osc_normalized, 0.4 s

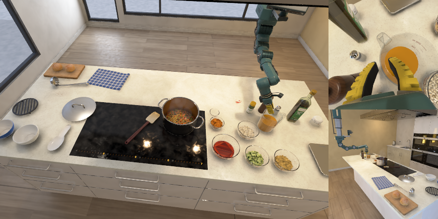R 620 32 1022, 18 54 -82, 97 -24 5, 31. Base. Camera 1558 -603 1985, -66 -8 -75, -13 99 1

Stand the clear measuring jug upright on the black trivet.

[-0.003, -0.001, 0.130, 0.000, 0.000, 0.000, 0.35, 0.000, 0.000, 0.000]
